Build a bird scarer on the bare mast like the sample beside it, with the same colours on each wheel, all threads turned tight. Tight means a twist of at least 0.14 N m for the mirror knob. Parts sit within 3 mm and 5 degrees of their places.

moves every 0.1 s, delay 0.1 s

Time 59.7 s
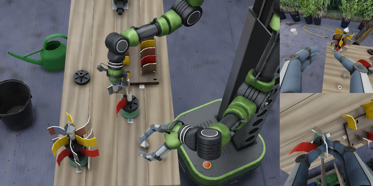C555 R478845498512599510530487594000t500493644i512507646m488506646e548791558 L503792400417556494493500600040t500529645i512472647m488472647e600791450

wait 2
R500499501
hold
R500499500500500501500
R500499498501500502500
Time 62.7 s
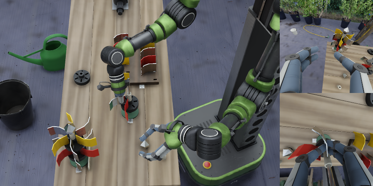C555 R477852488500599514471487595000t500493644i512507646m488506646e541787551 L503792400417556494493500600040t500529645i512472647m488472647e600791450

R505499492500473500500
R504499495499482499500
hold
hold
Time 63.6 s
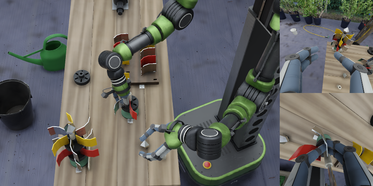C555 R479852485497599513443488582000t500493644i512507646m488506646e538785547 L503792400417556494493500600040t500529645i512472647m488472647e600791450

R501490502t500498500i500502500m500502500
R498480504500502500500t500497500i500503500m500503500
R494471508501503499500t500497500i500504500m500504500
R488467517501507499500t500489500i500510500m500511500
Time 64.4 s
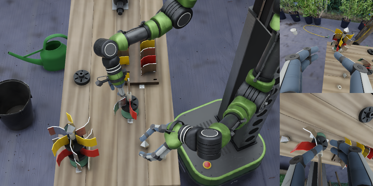C555 R474839492499599514452487587021t500480645i512518646m488518647e537785550 L503792400417556494493500600040t500529645i512472647m488472647e600791450

R505497556501516499500i500501500
R514504558500515499500
R521510558500514500500
R527515556500513500500
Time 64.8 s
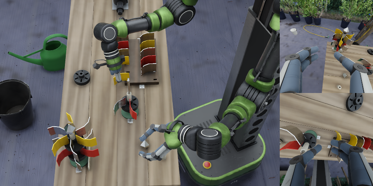C555 R474837509503599514468488594023t500479646i512520646m488520647e543790559 L503792400417556494493500600040t500529645i512472647m488472647e600791450

R531518554500511500500
R534521552500510500500
R536522551500509500500
R538522549500508500500
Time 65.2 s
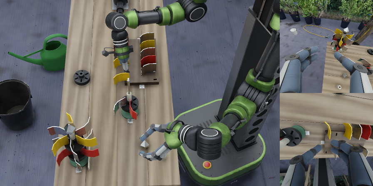C555 R483842527505599513481488597023t500479646i512520646m488520647e557795569 L503792400417556494493500600040t500529645i512472647m488472647e600791450

R540522547500507500500
R542523545500506500500
R543524545500505500500
R543523542500505500500
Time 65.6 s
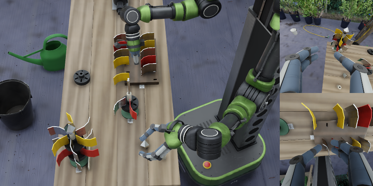C555 R496850543506599512489489599023t500479646i512520646m488520647e574796575 L503792400417556494493500600040t500529645i512472647m488472647e600791450

R541521539500504500500
R533516530501503500500
R524511522
R513506512
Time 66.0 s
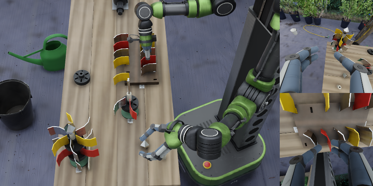C555 R509857555507599511494489599023t500479646i512520646m488520647e590795577 L503792400417556494493500600040t500529645i512472647m488472647e600791450

hold
R502501502
hold
hold
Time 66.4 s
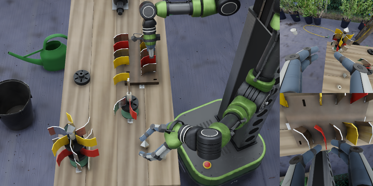C555 R512859558507599512495488599023t500479646i512520646m488520647e593794576 L503792400417556494493500600040t500529645i512472647m488472647e600791450

hold
hold
R501500501
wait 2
R501504500499501500500t500506500i500495500m500495500
R501508500
R501514500499501501500t500506500m500495500
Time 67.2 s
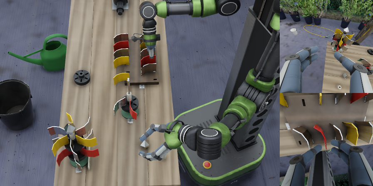C555 R512859558507599512495488599022t500480646i512519646m488519647e593794576 L503792400417556494493500600040t500529645i512472647m488472647e600791450

R501518500t500506500i500495500m500494500
R501517500t500506500i500495500m500494500
R501514500t500506500i500495500m500494500
R501508501t500506500i500495500m500494500
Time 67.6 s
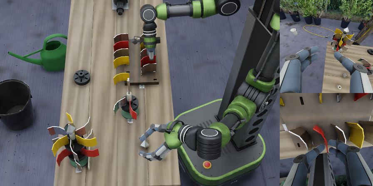C555 R512864558506599511496489599007t500488646i512513647m488512647e593794576 L503792400417556494493500600040t500529645i512472647m488472647e600791450

R501504501t500505500i500495500m500494500
Rt500501499i500495500m500499499
Rt500506497i500496498m500495497
Rt500517491i500489494m500487493
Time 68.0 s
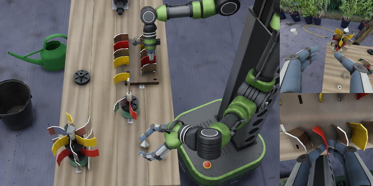C555 R512866558506599511496489599000t500492646i512509647m488509648e593794576 L503792400417556494493500600040t500529645i512472647m488472647e600791450

Rt500526485i500482490m500480490
R500498501t500527483i500480489m500478489
R500493501
R500485500500501500500t500525484i500479489
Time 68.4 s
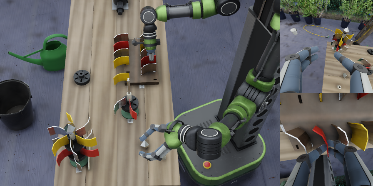C555 R512866558506599511496489599000t500495645i512508646m488508646e593794576 L503792400417556494493500600040t500529645i512472647m488472647e600791450

R500475500m500477488
R497466498501502500500
R493458495501503499500
R487454488502505499500
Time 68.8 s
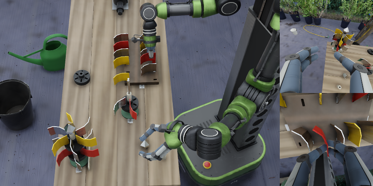C555 R512860558506599511497489599000t500495645i512508646m488508646e593794577 L503792400417556494493500600040t500529645i512472647m488472647e600791450

R481454480502506499500
R475459470501508499500
R473468462500508499500
R472478456500509499500
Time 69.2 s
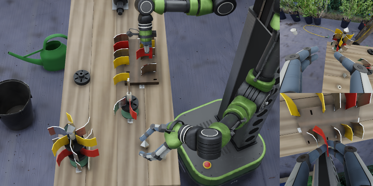C555 R506845552508599513503487599000t500495645i512508646m488508646e587795577 L503792400417556494493500600040t500529645i512472647m488472647e600791450

R472487451499509500500
R473495449499510500500
R474501447499511501500
R475505446499511501500
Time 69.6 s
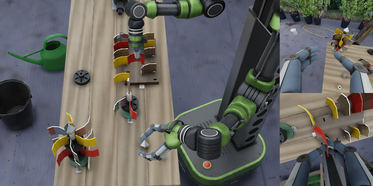C555 R498840539510599512512487598000t500495645i512508646m488508646e574796575 L503792400417556494493500600040t500529645i512472647m488472647e600791450

R475507446499512501500
R475508445499512501500
R475509445499513502500
R477509446500513502500
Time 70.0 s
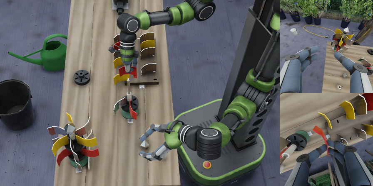C555 R488842519511599511526487596000t500495645i512508646m488508646e563796570 L503792400417556494493500600040t500529645i512472647m488472647e600791450

R479508450500513502500
R483506458500511501500t500524485
R488504470500508501500
R493502482500505501500
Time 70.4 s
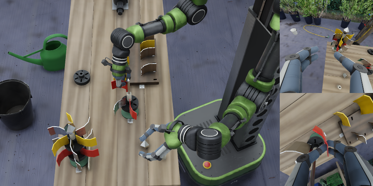C555 R481845502511599510539487591000t500495645i512508646m488508646e553793561 L503792400417556494493500600040t500529645i512472647m488472647e600791450

hold
R499500498
hold
hold
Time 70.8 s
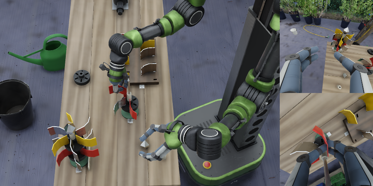C555 R479846497511599509543487589000t500495645i512508646m488508646e551792559 L503792400417556494493500600040t500529645i512472647m488472647e600791450

R500499500499500500500
R499499499
R498499497499500501500
R497499496499500501500
R497499495
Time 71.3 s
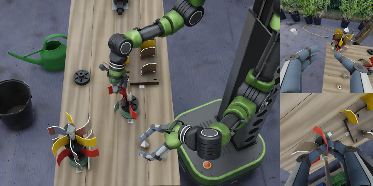C555 R478846497511599509544487589000t500495645i512508646m488508646e550792558 L503792400417556494493500600040t500529645i512472647m488472647e600791450

R498500496
R499501498499499500500i500478488
R500503500
R500505501
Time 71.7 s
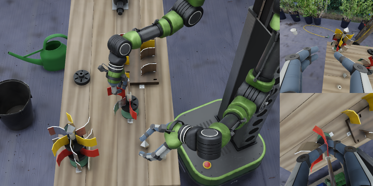C555 R477846495510599508543488589000t500495645i512508646m488508646e549792557 L503792400417556494493500600040t500529645i512472647m488472647e600791450

R501506501
R501506501
R501504501
R501499501
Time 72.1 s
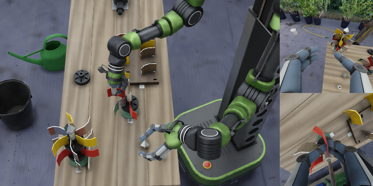C555 R477848495510599507543489590000t500495644i512508646m488508646e549792557 L503792400417556494493500600040t500529645i512472647m488472647e600791450

hold
hold
hold
hold
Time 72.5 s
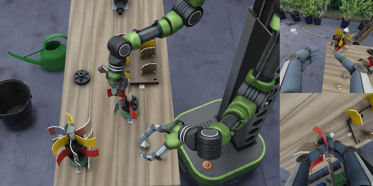C555 R477847495510599507543489590000t500495644i512508646m488508646e549792557 L503792400417556494493500600040t500529645i512472647m488472647e600791450

hold
hold
R501496502
R501494502t500523486
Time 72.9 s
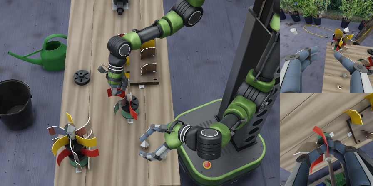C555 R477847495510599508543489590000t500495644i512508646m488508646e549792557 L503792400417556494493500600040t500529645i512472647m488472647e600791450

R501494501
hold
hold
R500498501
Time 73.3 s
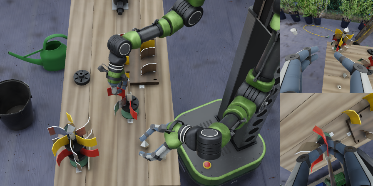C555 R477846495510599508543489590000t500495645i512508646m488508646e549792558 L503792400417556494493500600040t500529645i512472647m488472647e600791450

hold
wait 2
R501500501
R501501500501498500500
R501502500501496500500
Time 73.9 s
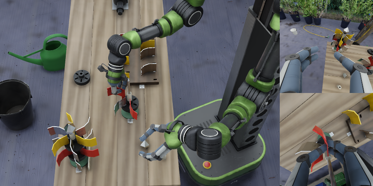C555 R477846495510599508543489590000t500495645i512508646m488508646e549792558 L503792400417556494493500600040t500529645i512472647m488472647e600791450

R501503500501496500500
R501505500500497500500
R501506500
R501506501
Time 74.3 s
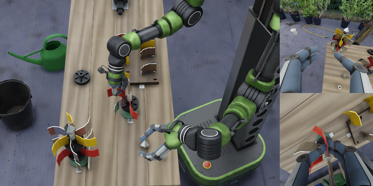C555 R477847495510599509539488591000t500495645i512508646m488508646e549791557 L503792400417556494493500600040t500529645i512472647m488472647e600791450

hold
hold
hold
hold
R501504501
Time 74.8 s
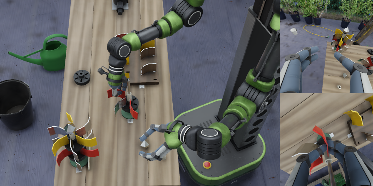C555 R477849495510599509539488591000t500495645i512508646m488508646e549791557 L503792400417556494493500600040t500529645i512472647m488472647e600791450

R501509500500499500500t500523487i500477487
R500510498500492500500
R499507495500484501500
R498503492500474501500
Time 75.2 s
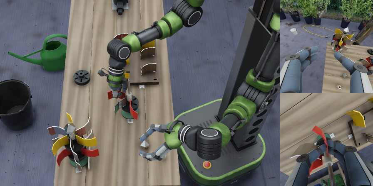C555 R478851494510599509535488593000t500495645i512508646m488508646e549791557 L503792400417556494493500600040t500529645i512472647m488472647e600791450

R499500489500466500500
R500500486500459500500
R502500485499456500500
R504500485499456500500
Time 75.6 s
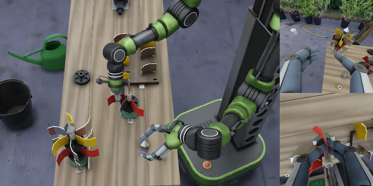C555 R477852491505599513498487599000t500495645i512508646m488508646e544789553 L503792400417556494493500600040t500529645i512472647m488472647e600791450

R505499487499458499500
R506499489499463499500
R505499491500470499500
R504499495500480500500
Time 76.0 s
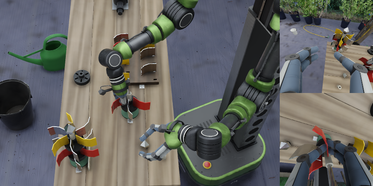C555 R478852486500599513454488588000t500495645i512508646m488508646e539786548 L503792400417556494493500600040t500529645i512472647m488472647e600791450

hold
hold
hold
hold
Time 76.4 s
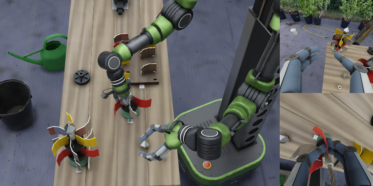C555 R479852485498599513443488581000t500495645i512508646m488508646e537784546 L503792400417556494493500600040t500529645i512472647m488472647e600791450

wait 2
R501500501t500512494i500488494m500488495
Rt500499500i500499500m500499500
R501496501t500499500i500501500m500501500
R500490502t500498500i500503500m500503500
